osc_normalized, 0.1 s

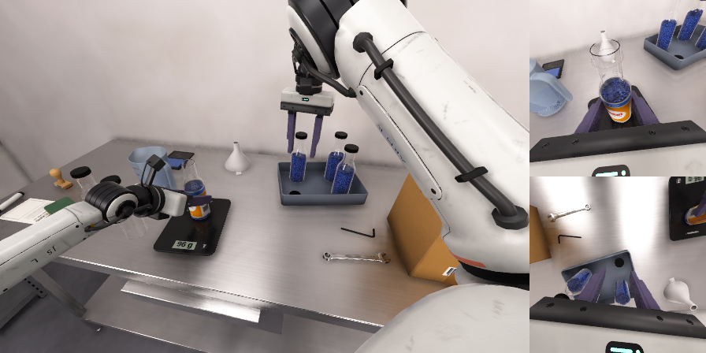R 537 -439 202, 0 0 -100, 85 53 0, 56. L 645 -140 85, 47 -64 -60, -81 -59 0, 57. Camera 144 -49 491, 68 -45 -58, -55 -83 0

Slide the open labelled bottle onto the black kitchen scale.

[0.000, 0.000, 0.000, 0.000, 0.000, 0.000, 0.13, 0.000, 0.000, 0.002, 0.000, 0.000, 0.000, -0.49]
